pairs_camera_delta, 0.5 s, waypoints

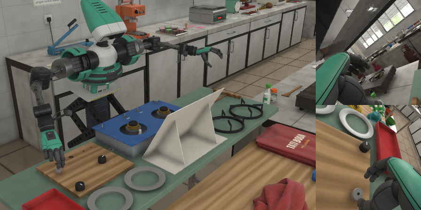R -411 235 1479, 0 92 40, 49 35 -80, 44, tips 15 17 124, 23 76 125, 6 76 125, -10 40 66, -21 40 59. L 364 -276 2261, 69 71 12, -69 59 43, 73, tips 15 -3 125, 21 -91 126, 4 -91 125, -12 -91 122, -27 -91 108. Base. Camera 872, 0 -92 -40

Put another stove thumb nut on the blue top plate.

R: position x=-5 y=+33 z=+20 rotation rx=-0.1 ry=+0.4 rz=+0.2 grip=+1 thumb thumb_x=+0 thumb_y=+0 thumb_z=+0 middle middle_x=+0 middle_y=+0 middle_z=+0 ring ring_x=+0 ring_y=+0 ring_z=-1 little little_x=+0 little_y=+0 little_z=+0 | L: position x=+0 y=+0 z=+0 grip=-1 thumb thumb_x=+0 thumb_y=+0 thumb_z=+0 index index_x=+0 index_y=+0 index_z=+0 middle middle_x=+0 middle_y=+0 middle_z=+0 ring ring_x=+0 ring_y=+0 ring_z=+0 little little_x=+0 little_y=-2 little_z=-1 | base forward=+0 left=+0 turn_left=+0.0
